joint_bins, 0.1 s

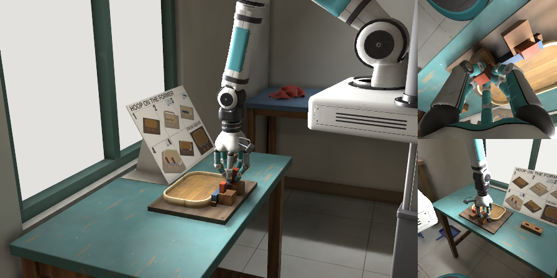R joints -6 45 122 0 12 -3, 465 41 69, 0 0 -100, 99 16 0, 4, tips 0 -17 148, 14 3 145, 4 5 140, -6 4 141, -16 -1 145. Torso joints 821. Camera -183 1170 582, 52 -80 -29, -84 -54 -1

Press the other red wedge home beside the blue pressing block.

128 128 128 128 128 128 31 128 127 130 130 127 131 130 130 130 127 129 130 127 128 131 128
